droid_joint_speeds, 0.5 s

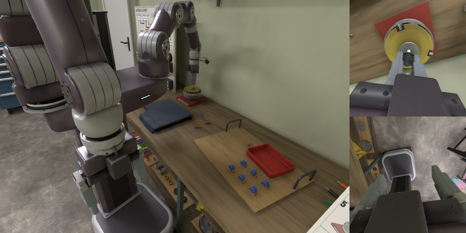R joints -3 15 26 114 0 25 3, 375 -170 236, 0 0 -100, 0 -100 0, 94. L joints 110 51 22 67 0 40 119, -108 646 141, 0 0 -100, -76 65 0, 21. Torso joints 796. Base. Camera 627 -252 555, -61 60 -51, 70 72 1

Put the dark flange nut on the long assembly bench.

[0.00, 0.00, 0.00, 0.00, 0.00, 0.00, 0.00, 0.00, -0.39, -0.25, 0.14, 0.29, 0.00, -0.17, -0.09, 1.00, 0.000, 0.000, 0.000, 0.000]
